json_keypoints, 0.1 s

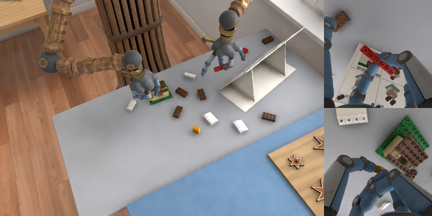R 467 -134 90, -2 16 -99, 14 98 15, 26, tips 0 -19 171, -25 0 112, 4 27 184, 16 0 147. L 506 271 131, 0 0 -100, -100 5 0, 9, tips 0 19 181, 116 0 177, 0 -9 175, -116 0 177. Base. Camera 1342 -358 1197, -56 18 -81, 42 90 -9
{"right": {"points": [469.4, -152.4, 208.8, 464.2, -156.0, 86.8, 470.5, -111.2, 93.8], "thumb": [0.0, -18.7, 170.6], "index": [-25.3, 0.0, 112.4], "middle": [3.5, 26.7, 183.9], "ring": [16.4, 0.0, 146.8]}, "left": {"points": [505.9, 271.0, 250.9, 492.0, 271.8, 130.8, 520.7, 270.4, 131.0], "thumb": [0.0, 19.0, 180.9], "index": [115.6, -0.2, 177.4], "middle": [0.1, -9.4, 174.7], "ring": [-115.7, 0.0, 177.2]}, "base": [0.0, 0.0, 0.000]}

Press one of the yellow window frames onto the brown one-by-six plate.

{"right": {"points": [512.4, -179.2, 192.2, 483.4, -166.9, 75.4, 488.7, -137.3, 81.2], "thumb": [0.0, -16.2, 169.1], "index": [-26.0, 0.0, 113.2], "middle": [3.3, 19.4, 181.3], "ring": [21.1, 0.0, 142.3]}, "left": {"points": [505.9, 270.9, 250.9, 496.4, 271.5, 130.9, 516.4, 270.5, 131.0], "thumb": [0.0, 1.1, 170.9], "index": [116.1, -0.2, 176.6], "middle": [0.8, 11.7, 159.6], "ring": [-115.7, 0.0, 177.3]}, "base": [0.1, 0.0, 0.000]}
